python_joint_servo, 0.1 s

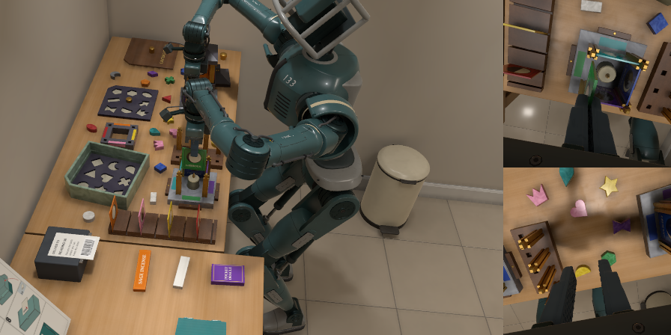R joints 111 52 -104 124 -78 86 80, 365 -188 194, 0 0 -100, -17 -99 0, 26. L joints 108 39 -101 118 103 -85 67, 380 122 198, 0 1 -100, -18 -98 -1, 2. Torso joints 339. Base. Camera 509 1291 1223, -19 -72 -67, -98 15 12
right.servo_j([1.932, 0.910, -1.809, 2.165, -1.362, 1.493, 1.393])
right.gripper.move(0.026)
left.servo_j([1.892, 0.675, -1.754, 2.052, 1.798, -1.484, 1.161])
left.gripper.move(0.002)
torso.move(0.339)
base.move(0.000, 0.000, 0.000)

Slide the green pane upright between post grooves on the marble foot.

left.servo_j([1.872, 0.686, -1.765, 2.064, 1.769, -1.462, 1.163])
left.gripper.move(0.000)
